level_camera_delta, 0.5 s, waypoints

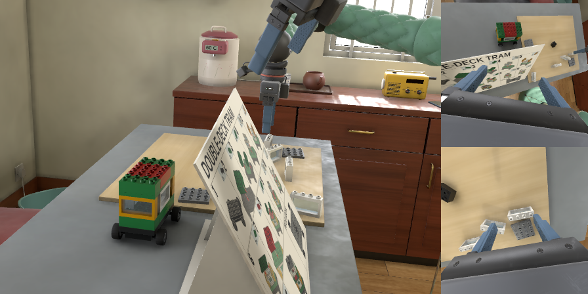R 145 351 1335, -1 100 -1, 20 1 98, 77. L 88 91 751, -32 87 38, 54 -16 83, 110. Base. Camera 440, 2 30 95, 100 -5 0

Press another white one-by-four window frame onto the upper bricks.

R507518514501502499500 L498501499500500500500 B500500500
